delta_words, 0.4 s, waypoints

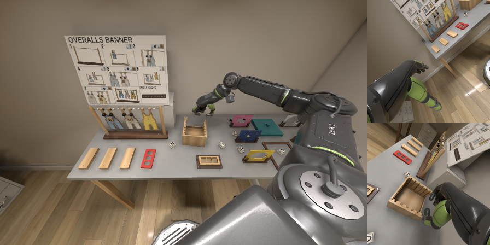R 101 428 490, -1 100 0, -99 -1 14, 13, tips 18 27 106, 17 67 108, 6 44 74, -10 40 66, -21 39 60. L -571 323 -54, 0 100 1, -11 1 -99, 96, tips 15 12 123, 21 -106 124, 4 -106 125, -13 -107 122, -28 -104 102. Base. Head -30 44. Camera 563, 0 70 72, 100 0 0

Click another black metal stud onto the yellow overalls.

R right 1 away 1 open 1t500500500i500500500m500500500r500500499l500500500 L right 1 away 1 B500428500
